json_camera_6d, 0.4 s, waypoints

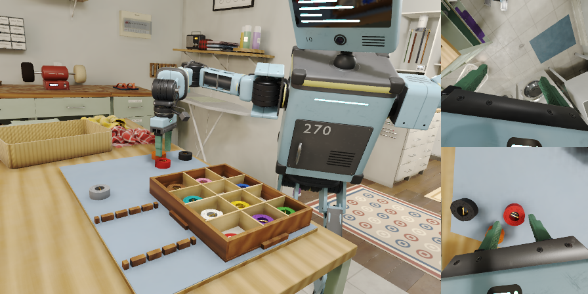R -199 11 1039, -8 95 29, -26 26 -93, 58. L 699 -88 676, -8 95 29, 98 12 -14, 110. Base. Camera 1278, 8 -95 -29
{"right": {"position": [-0.199, 0.011, 1.039], "rotation": [0.963, 0.147, -0.226, -0.258, 0.262, -0.930], "gripper": 0.058}, "left": {"position": [0.699, -0.088, 0.676], "rotation": [0.167, -0.271, 0.948, 0.983, 0.124, -0.138], "gripper": 0.110}, "base": [0.000, 0.000, 0.000]}

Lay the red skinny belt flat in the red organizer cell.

{"right": {"position": [-0.201, 0.022, 1.042], "rotation": [0.961, 0.149, -0.233, -0.265, 0.260, -0.928], "gripper": 0.058}, "left": {"position": [0.699, -0.088, 0.676], "rotation": [0.167, -0.271, 0.948, 0.983, 0.124, -0.138], "gripper": 0.110}, "base": [0.000, 0.000, 0.000]}
